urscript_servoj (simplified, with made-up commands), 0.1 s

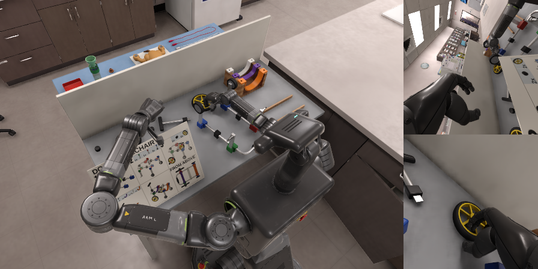R joints 48 19 -27 46 31 -44 1, 687 -286 20, 13 1 -99, 99 7 13, 32, tips 15 23 124, 23 70 125, 6 70 126, -10 40 66, -22 39 60. L joints 104 51 -98 100 95 -30 -30, 568 127 341, 56 -10 -82, -25 93 -29, 43, tips 15 -18 124, 24 -75 125, 7 -76 126, -10 -40 66, -21 -39 60. Torso joints 389. Base. Camera -118 404 1179, 46 -37 -81, -59 -81 3
right: servoj([0.8459, 0.3335, -0.4637, 0.8019, 0.5472, -0.7701, 0.0152])
right: rq_move(170)
right: set_thumb([0.015, 0.023, 0.124])
right: set_index([0.023, 0.070, 0.125])
right: set_middle([0.006, 0.070, 0.126])
right: set_ring([-0.010, 0.040, 0.066])
right: set_little([-0.022, 0.039, 0.060])
left: servoj([1.8126, 0.8829, -1.7107, 1.7465, 1.6645, -0.5233, -0.5299])
left: rq_move(141)
left: set_thumb([0.015, -0.018, 0.124])
left: set_index([0.024, -0.075, 0.125])
left: set_middle([0.007, -0.076, 0.126])
left: set_ring([-0.010, -0.040, 0.066])
left: set_little([-0.021, -0.039, 0.060])
set_torso([0.389])
set_base([0.000, 0.000, 0.0000])

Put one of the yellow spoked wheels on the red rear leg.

right: servoj([0.8495, 0.3298, -0.4647, 0.7889, 0.5487, -0.7660, 0.0104])
right: set_index([0.023, 0.071, 0.125])
right: set_middle([0.006, 0.070, 0.125])
right: set_ring([-0.011, 0.040, 0.066])
right: set_little([-0.021, 0.038, 0.060])
left: servoj([1.8121, 0.8826, -1.7105, 1.7453, 1.6657, -0.5233, -0.5314])
left: rq_move(140)
left: set_thumb([0.016, -0.018, 0.124])
left: set_index([0.023, -0.075, 0.125])
left: set_ring([-0.010, -0.041, 0.065])
left: set_little([-0.021, -0.039, 0.059])
set_base([0.000, 0.000, 0.0001])
